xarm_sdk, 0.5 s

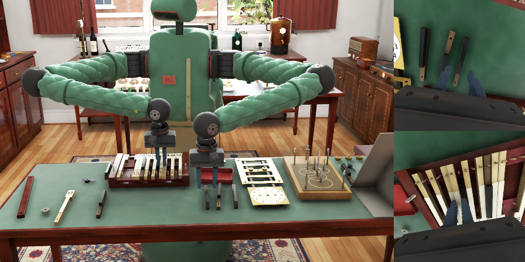R 649 4 860, -8 -1 -100, 13 -99 0, 11. L 802 187 854, 1 0 -100, 13 -99 0, 40. Base. Camera 2026 288 1490, -93 -10 -34, -10 99 -1
right.set_servo_cartesian([648.9, 4.3, 860.0, -179.9, 4.8, 7.7])
right.set_gripper_position(85)
left.set_servo_cartesian([802.2, 187.0, 854.2, 179.7, -0.3, 7.2])
left.set_gripper_position(309)
base.move(0.0, 0.0, 0.0)

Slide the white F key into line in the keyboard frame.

right.set_servo_cartesian([648.0, 4.2, 857.8, -179.8, 1.2, 7.8])
right.set_gripper_position(0)
left.set_servo_cartesian([802.2, 186.9, 854.3, 179.8, -0.3, 7.2])
